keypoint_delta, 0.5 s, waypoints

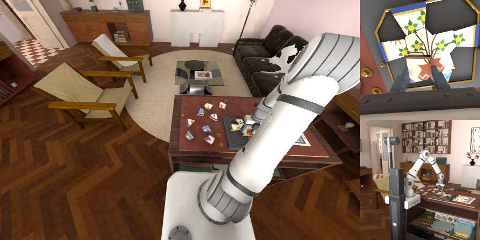R 424 635 418, -1 100 0, 99 1 -13, 49. Base. Head 3 52. Camera 1530, 0 78 62, 100 0 0

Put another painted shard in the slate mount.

R500515500504500499495500500 B500500500
